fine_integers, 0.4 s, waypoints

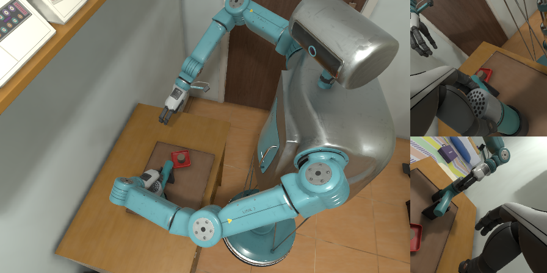R 503 -141 257, 30 6 -95, 38 91 18, 63, tips 15 8 125, 21 86 126, 4 85 126. L 514 149 175, 0 0 -100, 25 97 0, 52, tips 16 -13 124, 22 -79 126, 4 -80 126. Base. Camera 274 527 1107, 7 -57 -82, -99 -12 0
50308,-14140,25712,5881,27881,1825,6262,1466,766,12455,2147,8553,12571,410,8503,12568,51434,14935,17533,3928,31167,-2,5166,1557,-1309,12449,2151,-7944,12565,383,-8006,12558,0,0,0

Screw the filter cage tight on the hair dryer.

50322,-14125,25700,5882,27881,1823,6270,1463,778,12457,2144,8574,12571,413,8523,12571,51434,14999,17499,1523,31381,0,6160,1548,-573,12460,2149,-8598,12570,387,-8636,12568,-9,-5,0
